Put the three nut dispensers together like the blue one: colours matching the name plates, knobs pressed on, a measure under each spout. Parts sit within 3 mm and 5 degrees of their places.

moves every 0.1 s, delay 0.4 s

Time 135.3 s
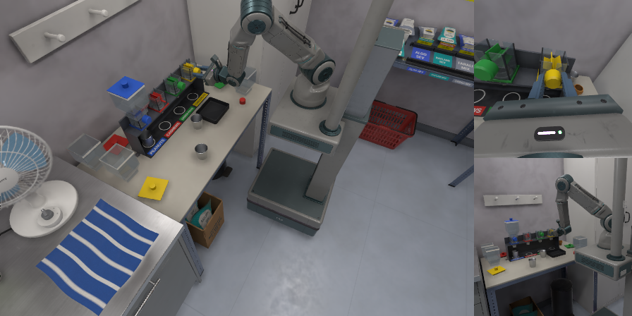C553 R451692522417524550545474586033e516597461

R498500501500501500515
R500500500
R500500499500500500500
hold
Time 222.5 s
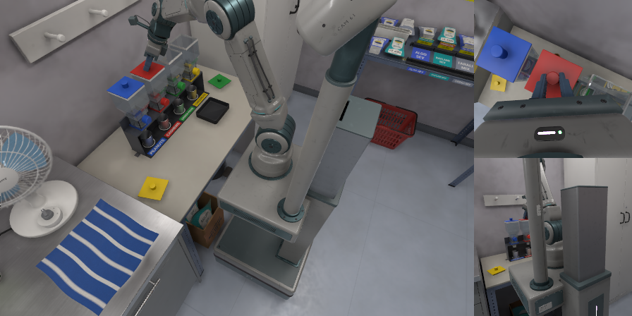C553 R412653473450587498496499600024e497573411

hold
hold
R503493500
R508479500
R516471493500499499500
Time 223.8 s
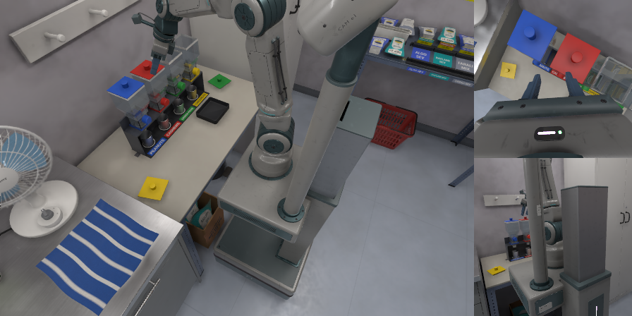C553 R425646457457590499491497600050e513567403

R493549456502496492500
R492549456502495492500
R492549455501495492500e462513484
R493549456501496492500
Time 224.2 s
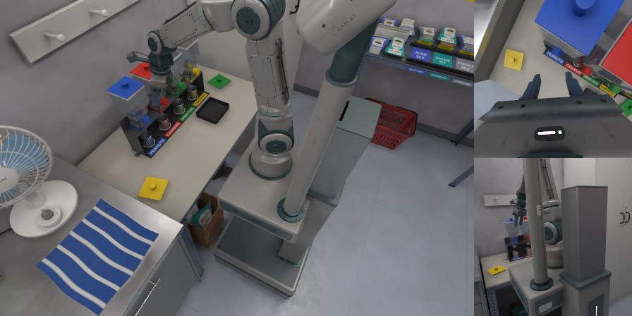C553 R425666436469595499485496599050e512567400

R493549456501496492500
R492548456501496493500
R492548456500496493500
R493545458500496493500
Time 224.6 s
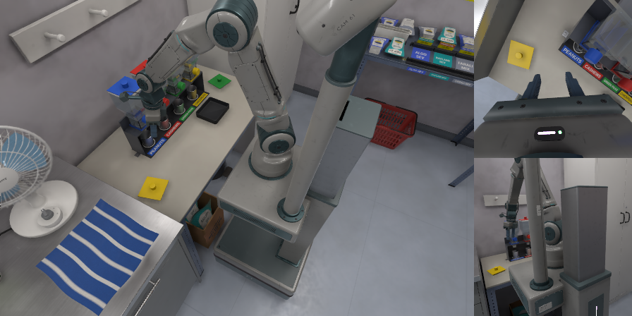C553 R422687417481598499478496598050e498571395

R494541463500496493500
R495532471500497495500
R496522480500498497500
R498513487500499498500
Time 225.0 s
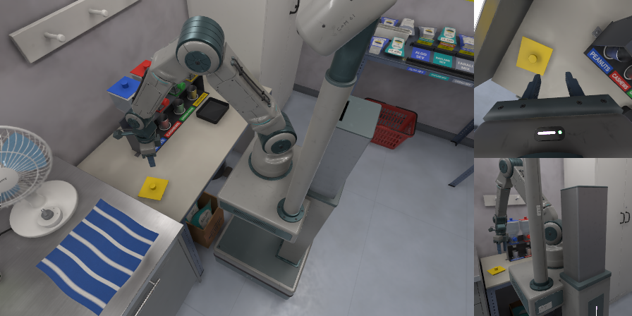C553 R418708398492600500472498596050e481580386

R499508493
R499505496
hold
hold
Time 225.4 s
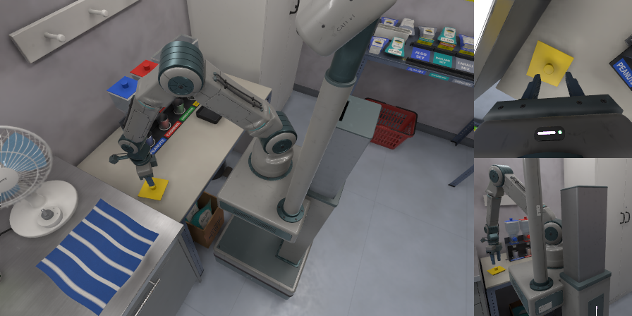C553 R416720386499600500468500595050e470590379

R500500500
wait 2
R500510499
R500520499500499499500
R499523499
R499519500500500500500
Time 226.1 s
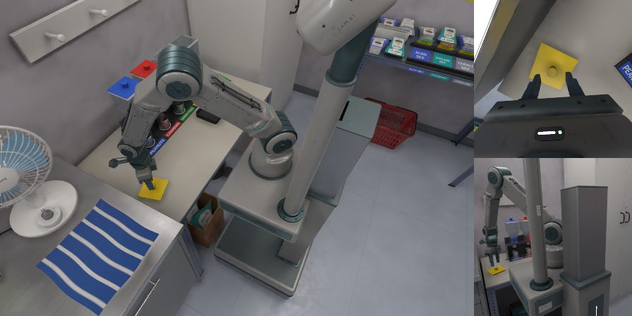C553 R416722385499600500468500595050e468592378

R500512500
R500505500
hold
R500500500
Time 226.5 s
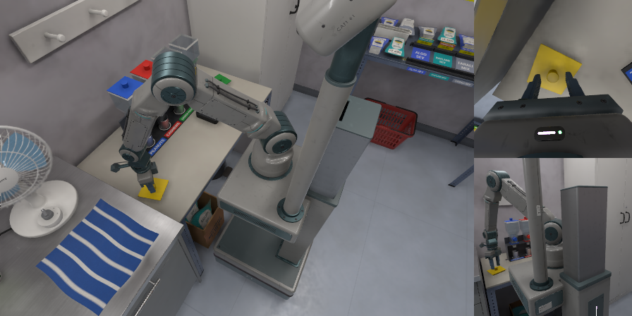C553 R416729384501600500467500595050e464596378

R500500500500500500468
hold
hold
hold
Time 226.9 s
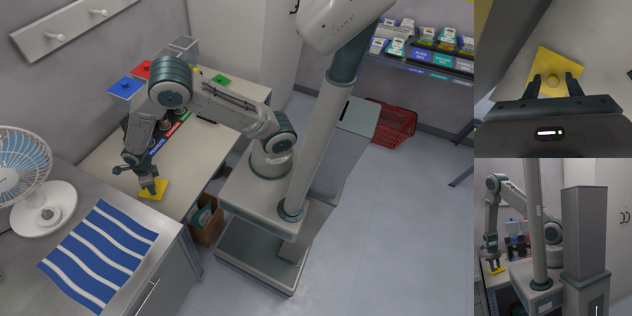C553 R416732384500600500468500595050e462598378

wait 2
R502487503500500500492e509491497
R504473508
R509464522500501500500
R515463538500503500500
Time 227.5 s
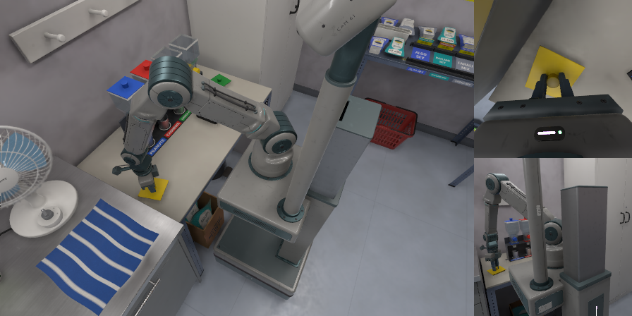C553 R416732384500600500468500595024e462598378

R518464546500504500500
R520465549500503500500
R520466549500503499500
R519466549500503499500
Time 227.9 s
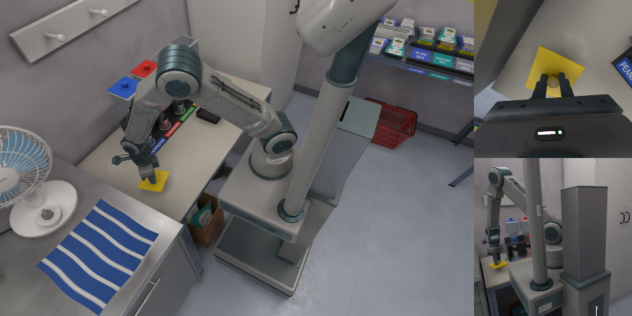C553 R418721391500600500469500595024e468592379

R519466549500503500500
R520466549500503500500
R520466549500503500500e523488513
R519466550500503500500
